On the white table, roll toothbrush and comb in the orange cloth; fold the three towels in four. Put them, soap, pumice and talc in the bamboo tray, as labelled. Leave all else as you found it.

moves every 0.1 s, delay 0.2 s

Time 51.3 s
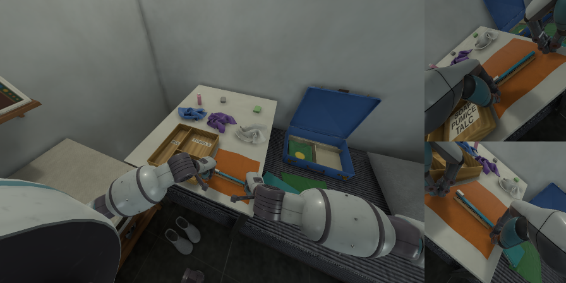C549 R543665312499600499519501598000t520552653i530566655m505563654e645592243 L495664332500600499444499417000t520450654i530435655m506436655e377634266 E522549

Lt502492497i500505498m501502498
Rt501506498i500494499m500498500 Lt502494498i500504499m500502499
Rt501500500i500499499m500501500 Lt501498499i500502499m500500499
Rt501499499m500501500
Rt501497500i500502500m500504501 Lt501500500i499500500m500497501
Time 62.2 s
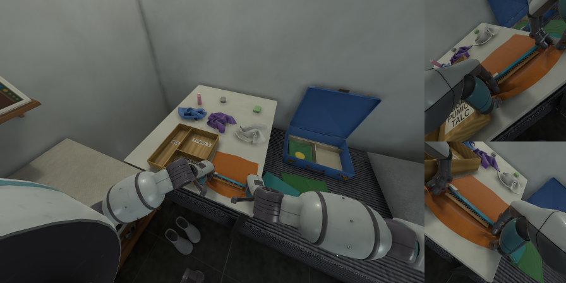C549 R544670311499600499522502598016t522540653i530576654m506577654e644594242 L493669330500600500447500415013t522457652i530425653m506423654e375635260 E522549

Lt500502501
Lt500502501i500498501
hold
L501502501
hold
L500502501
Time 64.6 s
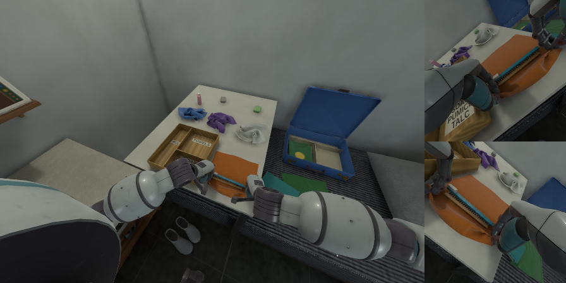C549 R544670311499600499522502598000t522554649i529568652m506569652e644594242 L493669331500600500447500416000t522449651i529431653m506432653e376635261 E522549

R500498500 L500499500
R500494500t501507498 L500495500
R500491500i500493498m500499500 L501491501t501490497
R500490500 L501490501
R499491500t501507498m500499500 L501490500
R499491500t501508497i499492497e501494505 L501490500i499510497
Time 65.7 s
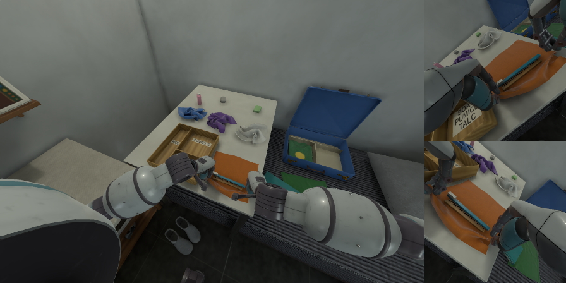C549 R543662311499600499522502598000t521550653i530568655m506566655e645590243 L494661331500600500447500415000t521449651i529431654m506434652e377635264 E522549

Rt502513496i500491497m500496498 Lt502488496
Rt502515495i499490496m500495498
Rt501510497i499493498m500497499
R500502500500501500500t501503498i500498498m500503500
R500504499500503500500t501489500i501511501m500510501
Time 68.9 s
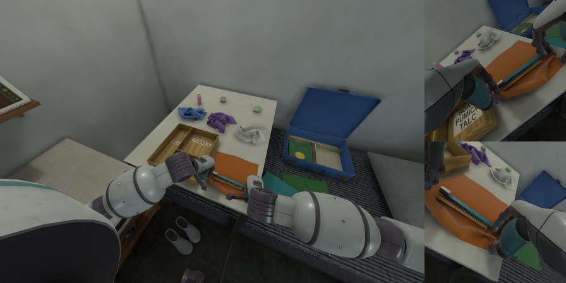C549 R543670311499600499535501594031t521532654i530584655m506583654e641598244 L494661331500600500447500415000t522449651i530431654m506435652e377635265 E522549

Rt501507499i500495500m500495500
R502503502t501508499i500495500m500495500
Ri500495500m500495500
R501503502t500506500i500495500m500495500
Rt500506500i500495500m500495500
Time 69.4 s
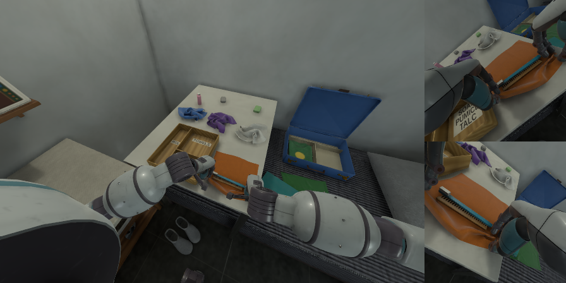C549 R543670312499600499535501594018t521537654i530576655m506575655e641597244 L494661331500600500447500415000t522449651i530431654m506435652e377635265 E522549

R502503502t500506500i500495500m500495500
Rt500508499i500495500m500495500
Rt500509499i500494500m500495500
Rt500509499i500494500m500494500
R501503501t500507499i500494499m500494499
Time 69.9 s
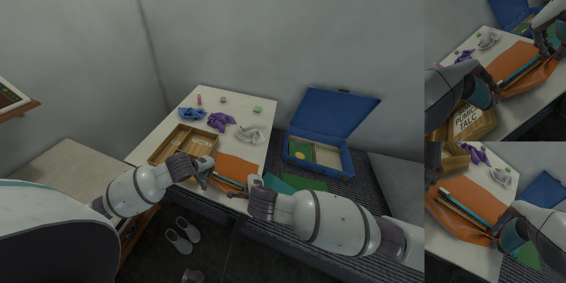C549 R543670312499600499535501594005t521542654i530568655m506567655e641597244 L494661331500600500447500415000t522449651i530431654m506435652e377635265 E522549

Rt500508499i500495499
Rt500508499m500497500
hold
Rt501506498m500500499
Rt501510497i499495498m500498499
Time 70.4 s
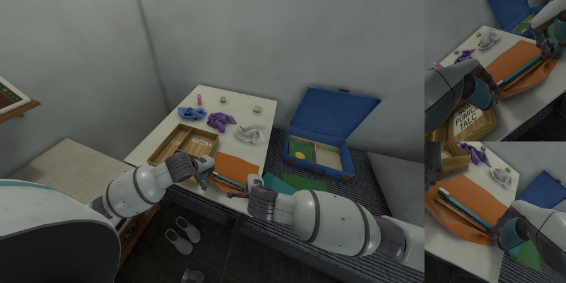C549 R543670312499600499535501594000t521547654i531564655m506561655e641597244 L494661331500600500447500415000t522449651i530431654m506435652e377635265 E522549

Rt501513496i499492497m500497498
hold
hold
Rt502513496
hold
hold
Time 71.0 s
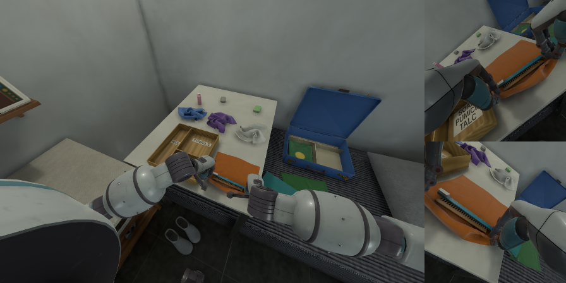C549 R543670312499600499535501594000t521548654i530563655m506560654e641597244 L494661331500600500447500415000t522449651i530431654m506435652e377635265 E522549

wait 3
R501500500t502515496i499491497m501497499
R500496500500498499500t503520493i499487495m501495498
R500493500t503522492i498486494
R499491499501498500500
R499491499501498500500m500495497e503492501
R500491500500497500500e503491502
R500491500
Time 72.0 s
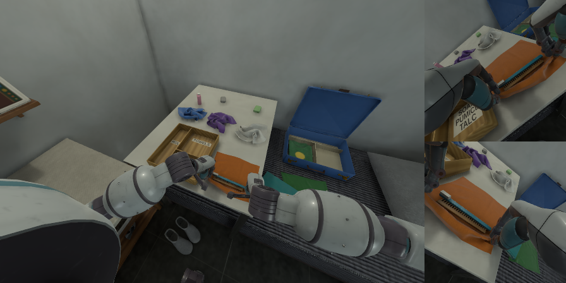C549 R543667312500600500532500595000t519550653i529564655m506558653e642596244 L494661331500600500447500415000t522449651i530431654m506435652e377635264 E522549

R499493499499498500500
R499494499500498500500
hold
R500500500
hold
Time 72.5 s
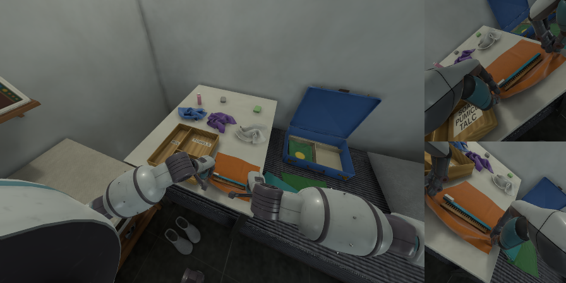C549 R543663312500600500528500596000t519550653i529564655m506559653e643593244 L494661331500600500447500415000t522449651i530431654m506435652e377635264 E522549

hold
hold
hold
hold
hold
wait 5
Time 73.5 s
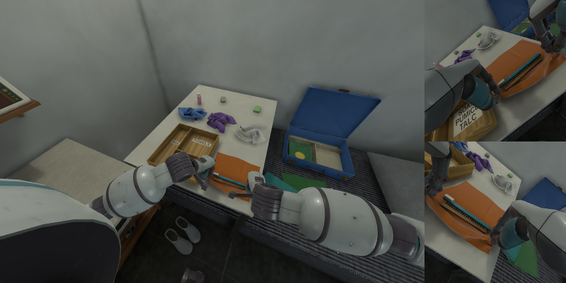C549 R543663312500600500528500596000t519550653i529564655m506559653e643593244 L494661331500600500447500415000t522449651i530431654m506435652e377635264 E522549

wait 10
R502499503499499500500 L502498504499500501500
R503497507497498501500 L504497508497500502500
R505496509496498501500 L505496511497500502500
R505497509496498501500 L504497511497500502500
R504499508497498501500 L504497510497500502500
R504499508497498501500e503491504 L505498510497500502500
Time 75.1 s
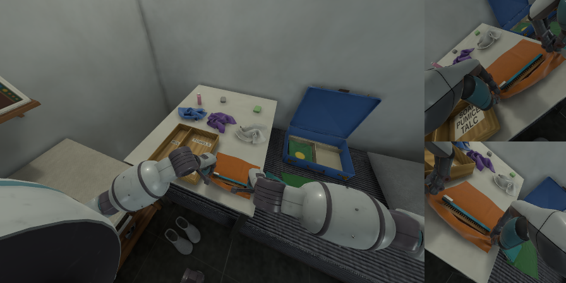C549 R544662314499600496526504597000t519551653i529564655m506559653e644591245 L496660334498600497447496416000t522449651i530431654m506435652e380636269 E522549

R504499509497498501500 L505500510497500502500
R504500509496499501500 L505500511497500502500
R504502509496499502500 L504501511497500502500
R504502509497499501500 L504501511497500501500
R504502508497499501500 L504502510497500501500
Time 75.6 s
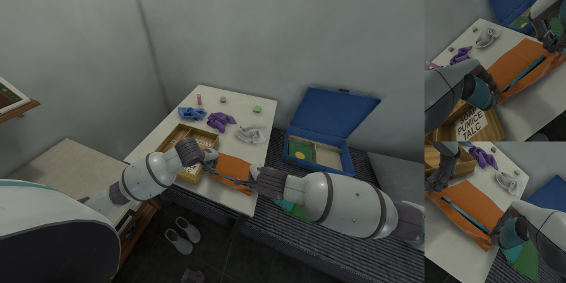C549 R546662318498599489523511597000t519551653i529564655m506559653e645587247 L498659339494599491447489416000t522449652i530431654m506435652e386637276 E522549

R504504508497500501500 L504504510498500502500
R504504509497500501500 L504504510498500502500
R504504508 L504504509498500501500
R502502505 L502502506
hold
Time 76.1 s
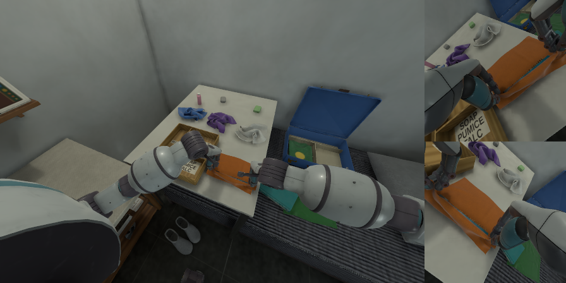C549 R549664323496599483522517596000t519551653i529564655m506559653e645586249 L500661345491599486447483417000t522449652i530431654m506435652e392638282 E522549

R500500500500500500500 L499500500500500500500
hold
L500500500
hold
Rt504516495i501488496m501499499
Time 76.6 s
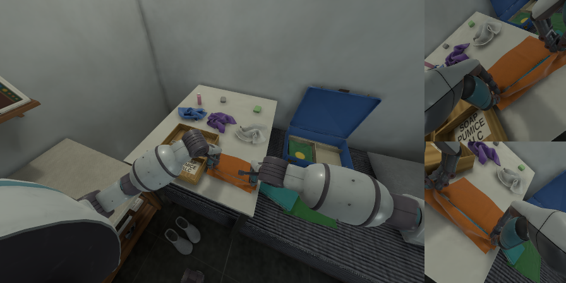C549 R549664324496599483522517596000t519551653i529564655m506559653e645586249 L500661346491599485447483417000t522449652i530431654m506435652e393638283 E522549

Rt503504497i501499498m500507500
Rt502493499i501508499m500514501
Rt501490500i500513500m500511501
Rt502488501i500511500m500510501
Rt500494501i500506500
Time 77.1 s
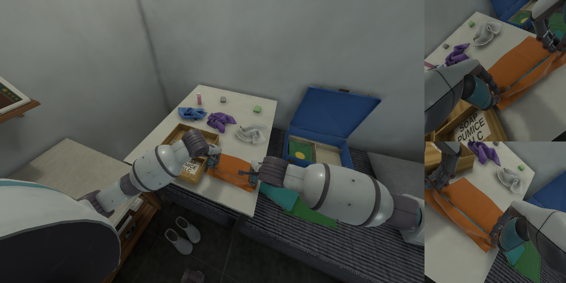C549 R549664324496599483522517596000t521548652i530568654m506568654e645586249 L500661345491599486447483417000t522449652i530431654m506435652e393638283 E522549

Ri499500500
Rt500501500i500499500
Rt500501500
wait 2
R500495499503500499500
R500489498506500499500e503495497
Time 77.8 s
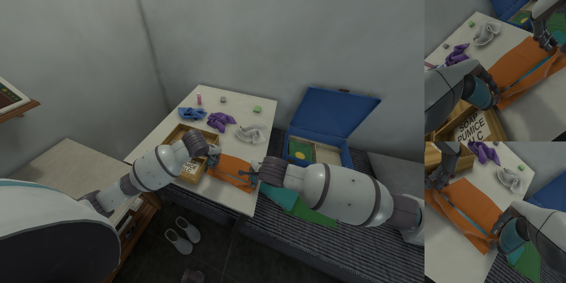C549 R549664324496599483522517596014t521541653i530576655m506575654e645586249 L500661345491599486447483417000t522449652i530431654m506435652e393638283 E522549

R499487497507500498500
R500487497507500498500
R500488497507500498500
R500488498507500498500
R499493498505500499500
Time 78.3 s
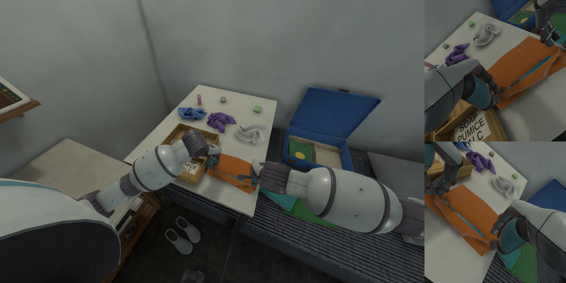C549 R549658323499600496522505597014t521541653i530576655m506575654e646585247 L500661345491599485447483417000t522449652i530431654m506435652e393638283 E522549

hold
hold
hold
Rt500498500i500502501
Rt499487502i498516503m500492493
Rt499468503i495535503m502479471
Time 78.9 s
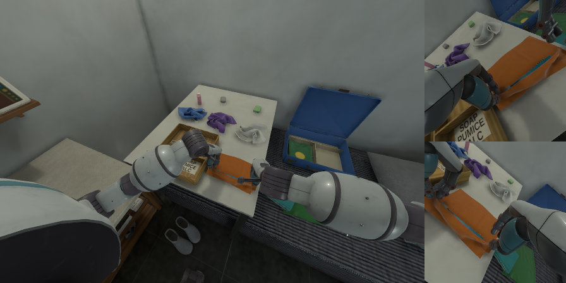C549 R549656323500600500522500598014t521541653i530576655m506575654e647585245 L500661345491599485447483417000t522449652i530431654m506435652e393638283 E522549

Rt501459501i495544499m502479451
Rt501462497i493537494m502490452
Rt501474495m501499472
Ri497508497m500500490
Rm500501495
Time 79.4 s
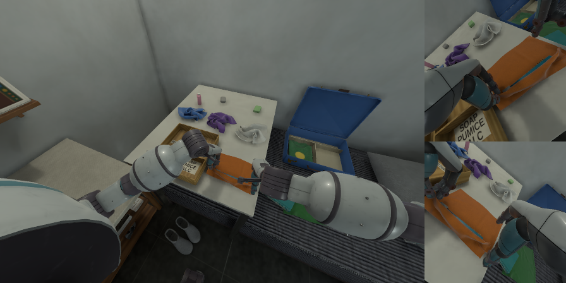C549 R549656323500600500522500598072t521496654i523623655m508553601e647585245 L500661345491599486447483417000t522449652i530431654m506435652e393638283 E522549

hold
hold
hold
hold
R498499499502493500500t500509502i500496501
R496499497505485501500t500512502i500493501
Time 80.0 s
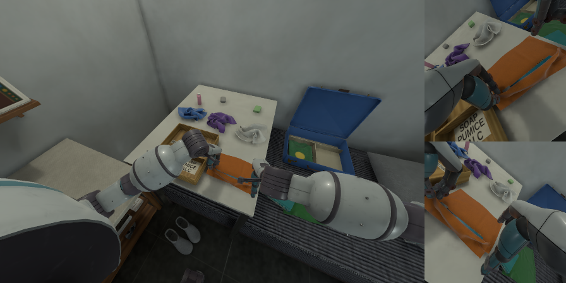C549 R549656323500600500522500598084t521486652i522626654m508555593e647585246 L500661345491599486447483417000t522449652i530431654m506435652e393638283 E522549

R496499496506482501500t500514501i500491500e512490482
R497499496506483501500t500512500i500493499e512489482
R496499497506483502500t500510499e511490482
R496499497506483502500t500510500i500495499e511491482
R496499496506482502500t500510500i500493500e510490483
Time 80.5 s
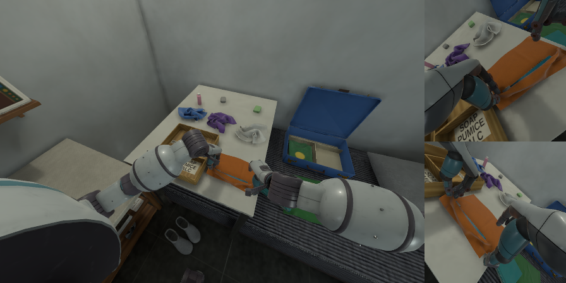C549 R546656322498600509493491599058t522505653i522612655m508555593e652581238 L500661346491599486447483417000t522449652i530431654m506435652e393638283 E522549

R496499496506482502500t500511500i500490500
R497499496506483502500t500510500i500489500
R497500497506483502500t500510500i500489500
R497500498506483502500t500509500i500489500
R497501498505482502500t500508500i501490500
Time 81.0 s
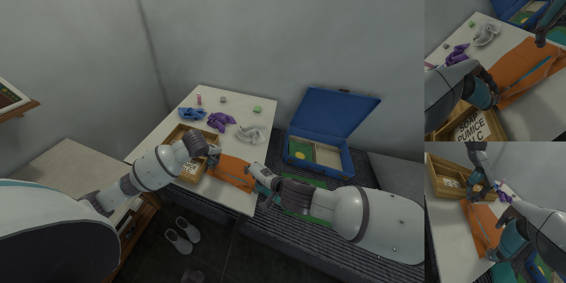C549 R544655320492598517466481592039t522519653i522600655m508555593e655577232 L500661345491599486447483417000t522449652i530431654m506435652e393638283 E522549

R498504498505482503500t500506499i500492499m500500498
R498506498506483504500t500497500i500499500m501500500e504488497
R499509498506483505500t500499500i500499500e503489499
R499510499505483506500t500503500i500495500m500500501
R500511500505484506500t501517497i502483497m500500497
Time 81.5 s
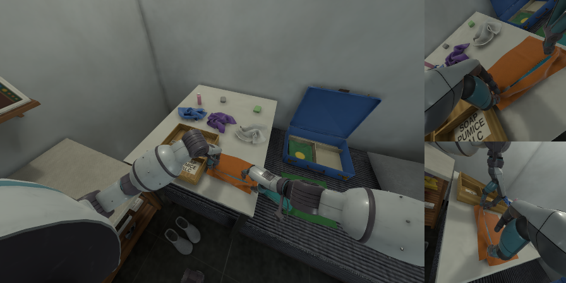C549 R542657319481595524440470574026t522526653i522590655m509554592e658572228 L500661345491599486447483417000t522449652i530431654m506435652e393638283 E522549

R500511499505485505500t500501500i499500500m499500500
R500506499503490503500i499505501
R500502500
hold
hold
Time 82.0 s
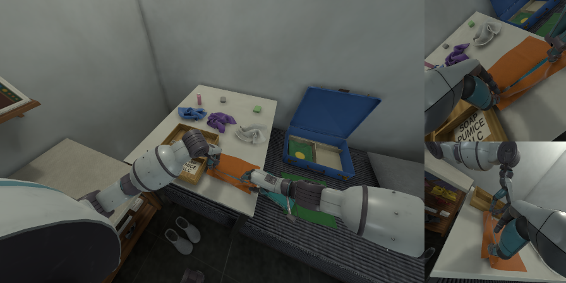C549 R541661318468591525428459556022t522528653i522587655m508554593e658568231 L500661345491599486447483417000t522449652i530431654m506435652e393638283 E522549

hold
hold
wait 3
R500504500
R500509499
R499511499
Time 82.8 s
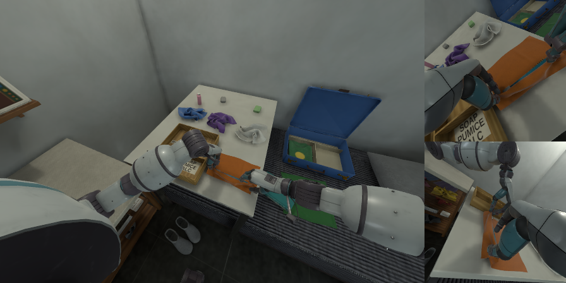C549 R541662319468591525428460556023t522527653i522588655m508554593e658568231 L500661346491599486447483417000t522449652i530431654m506435652e393638283 E522549

R499510499
R500506500
hold
hold
hold
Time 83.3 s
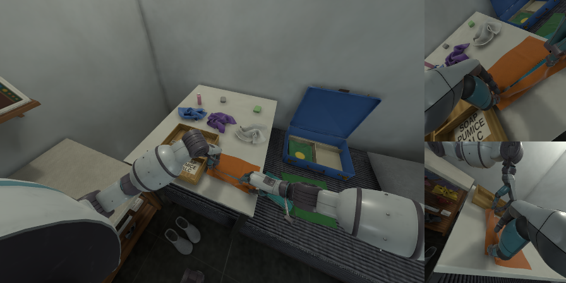C549 R541666318468591525428459556023t522527653i522588655m508554593e657572231 L500661345491599485447483417000t522449652i530431654m506435652e393638283 E522549

R500502499
R500504500
hold
hold
R500500500
hold
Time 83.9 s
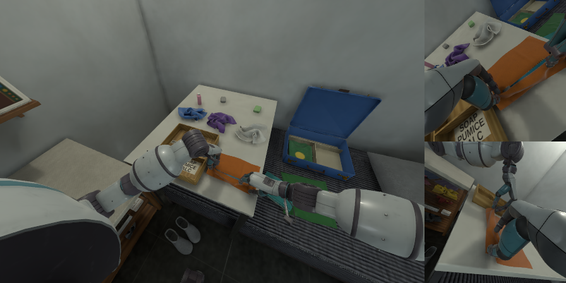C549 R541667318468591525428459556023t522527653i522588655m508554593e657573230 L500661346491599486447483417000t522449652i530431654m506435652e393638283 E522549

hold
R500501500
hold
R500501500
hold
hold
R500502500
R500503500t500500501
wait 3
Rt500497500
hold
hold
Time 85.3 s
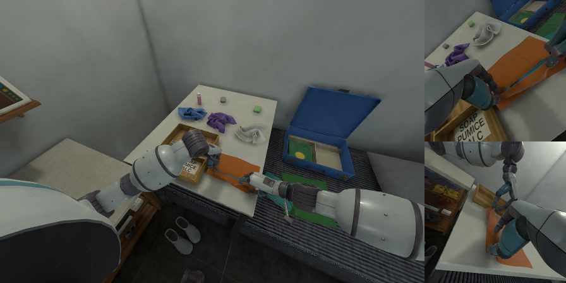C549 R541667318468592524428460556021t522529653i522588655m508554593e657573231 L500661346491599486447483417000t522449652i530431654m506435652e393638283 E522549

hold
R498502498t499496501
R497502495
R496503493
R497503492t502496501
R497503492t503495501
R496502492t504494501
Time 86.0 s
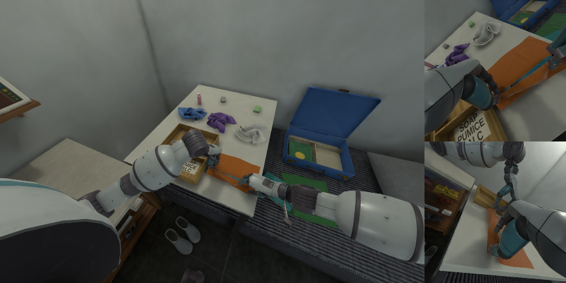C549 R540667316468592525427460556021t518530653i522588655m508554593e657573230 L500661346491599485447483417000t522449652i530431654m506435652e393638283 E522549

R496502492t505493501
R496503492
R496503492
R496503492t504493501
R496503492
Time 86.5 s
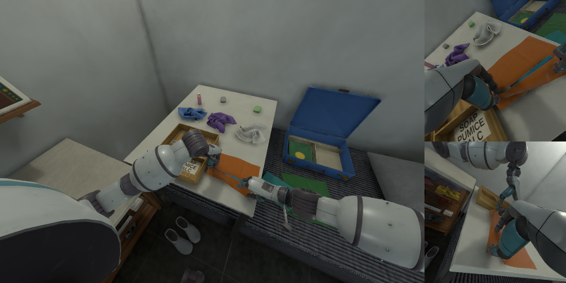C549 R538667312468592525427460556022t521529653i522588655m508554593e657575226 L500661346491599485447483417000t522449652i530431654m506435652e393638283 E522549

R497503493
R498503495t504492501
Rt503492500
hold
hold
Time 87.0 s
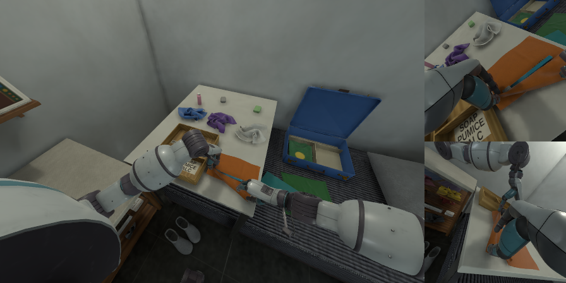C549 R537667310468592525427460556022t522529653i522588655m508554593e658576225 L500661346491599485447483417000t522449652i530431654m506435652e393638283 E522549

Rt502492501
R500503500499500500500
R498504501496501496500
R497505502493502492500t502493502
R496505502491502490500
R497506502490502489500t501492502
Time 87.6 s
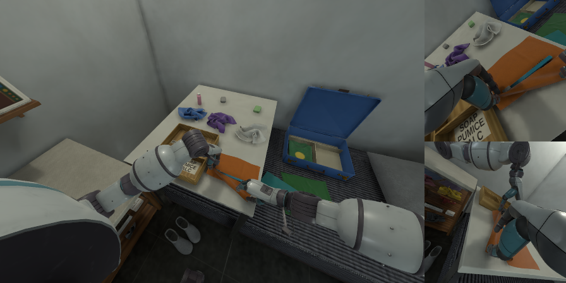C549 R537667310472594522426465558023t523528652i522588655m508554593e657572231 L500661346491599486447483417000t522449652i530431654m506435652e393638283 E522549

R497507502490503488500
R498507502490503488500
R498507502490502489500
R499507502491502490500t500491501e482476540
R500506500494502493500t500492501e487485526
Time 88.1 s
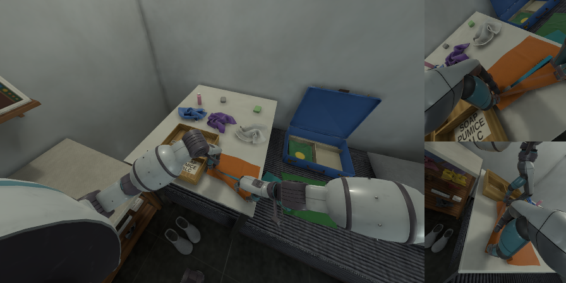C549 R536669311492600506424490565023t523528653i522588655m508555593e651558253 L500661346491599486447483417000t522449652i530431654m506435652e393638283 E522549

R501504499
Rt499495501
Rt499500500
Rt499504499i500499499
Rt499506498
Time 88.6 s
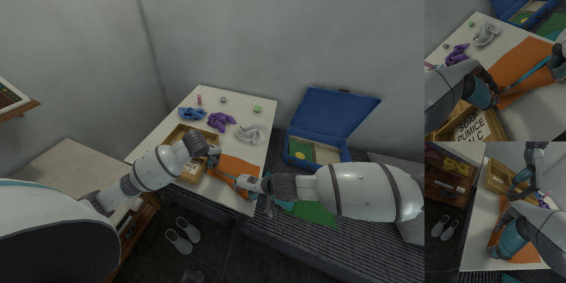C549 R536670311500600500425500567031t522521655i522589655m508555593e647554260 L500661346491599486447483417000t522449652i530431654m506435652e393638283 E522549

Rt499507498
R500503500i501497500
Rt500509499i501491499m500500498
Rt501516497i502483497m500499496
Rt502518496i503480495
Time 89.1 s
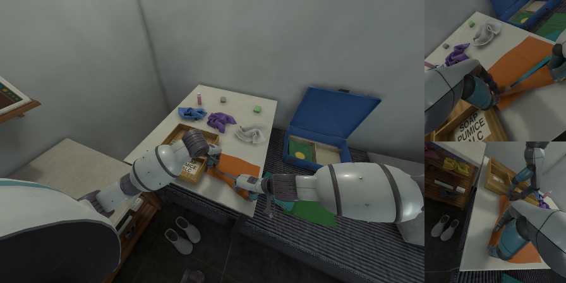C549 R536670311500600500425500567023t521528653i522589654m508554593e647554259 L500661346491599486447483417000t522449652i530431654m506435652e393638283 E522549

Rt501511498i502486497m500500496
Rt500501501i500496500m501500496
Rt499495502i499504502m501500496
Ri499504502m500500496
Rm500500496
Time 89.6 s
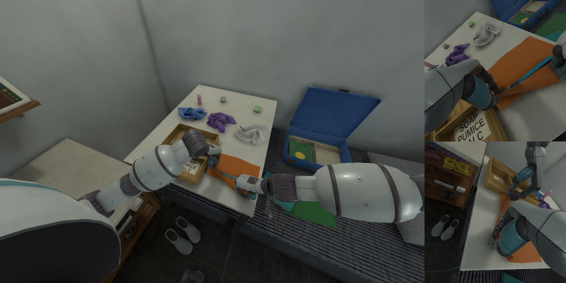C549 R536671311500600499425501567000t522544650i525571652m509554586e647554260 L500661346491599486447483417000t522449652i530431654m506435652e393638283 E522549

Rt500501501i500500501m500500496
R499501501t500503500i500499500
Rm500501497
R498502502t500503500i500498500
Rm500502498
